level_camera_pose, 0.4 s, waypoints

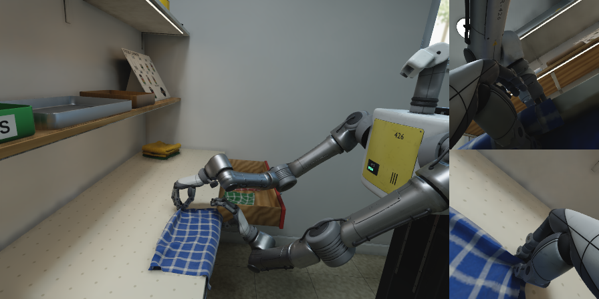R -145 485 891, -21 98 1, -98 -22 4, 0, tips 16 36 134, 25 51 135, 7 53 136, -12 52 131. L -7 506 892, -99 3 15, 3 100 0, 84, tips 10 -1 134, 25 -101 135, 7 -101 135, -12 -102 132. Base. Camera 1313, 2 26 97, 100 -7 0
R464621473479598501402478504000t500500500i500500500m500500500r500500500 L498627473401503515503600500084t500500500i500500500m500500500r500500500 B500500500

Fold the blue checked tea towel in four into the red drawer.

Rt501512496i498494497m499494498 L500625473401503515503600500084t500500499
